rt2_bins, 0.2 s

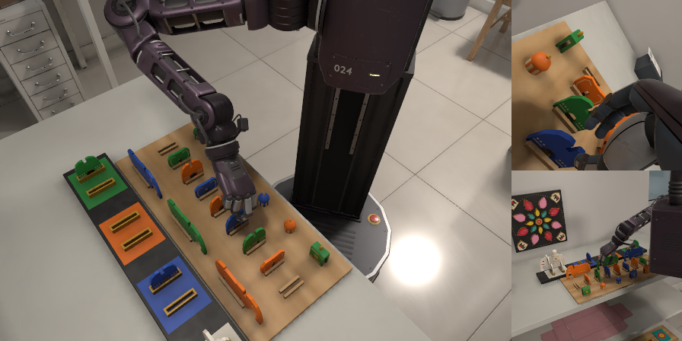R 393 -174 866, 24 -11 -97, 55 83 4, 24, tips 13 21 104, 20 58 105, 5 58 105, -8 34 55, -18 32 50. Base. Camera 791 -7 1536, -59 -19 -79, -29 96 -1

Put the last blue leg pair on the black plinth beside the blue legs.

0 128 128 114 127 127 128 207 128 131 128 128 125 128 128 124 128 128 128 128 128 128 128 128 128 128
